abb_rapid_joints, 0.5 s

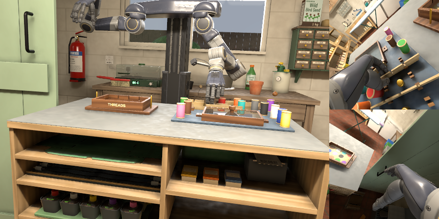R joints 79 94 -47 113 89 -97 34, 404 -310 1280, 0 0 -100, 100 0 0, 96, tips 15 -12 123, 21 106 124, 4 106 125, -13 107 122, -28 104 102. L joints 98 39 -95 109 27 -66 21, 436 350 940, 0 0 -100, -98 -20 0, 14, tips 15 -32 124, 23 -61 125, 6 -61 125, -10 -40 66, -22 -39 60. Torso joints 686. Base. Camera 1567 587 1115, -92 -36 -18, -37 93 5
T_ROB_R: MoveAbsJ [78.7,93.9,-47.1,112.7,89.3,-97.5,33.8], vmax, fine, tool0;
T_ROB_R: g_MoveTo 96.0;
T_ROB_R: Set_thumb [14.9,-12.0,123.1];
T_ROB_R: Set_index [21.1,105.6,124.2];
T_ROB_R: Set_middle [3.9,106.3,125.3];
T_ROB_R: Set_ring [-12.5,106.7,121.6];
T_ROB_R: Set_little [-28.1,104.4,102.2];
T_ROB_L: MoveAbsJ [98.2,38.9,-95.5,108.8,26.8,-66.3,21.2], vmax, fine, tool0;
T_ROB_L: g_MoveTo 13.5;
T_ROB_L: Set_thumb [14.8,-32.4,124.3];
T_ROB_L: Set_index [23.4,-60.8,125.1];
T_ROB_L: Set_middle [5.8,-60.9,125.5];
T_ROB_L: Set_ring [-9.7,-39.8,66.1];
T_ROB_L: Set_little [-21.5,-39.3,60.0];
Set_torso [686.3];
Set_base [0.0,0.0,0.0];

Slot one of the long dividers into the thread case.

T_ROB_L: MoveAbsJ [98.2,38.8,-95.6,108.8,26.7,-66.2,21.2], vmax, fine, tool0;
T_ROB_L: g_MoveTo 4.0;
T_ROB_L: Set_thumb [14.8,-37.3,124.3];
T_ROB_L: Set_index [23.4,-56.8,125.1];
T_ROB_L: Set_middle [5.8,-56.0,125.5];
T_ROB_L: Set_ring [-9.8,-39.9,66.2];
T_ROB_L: Set_little [-21.2,-39.3,60.2];
Set_base [0.0,-0.1,0.0];
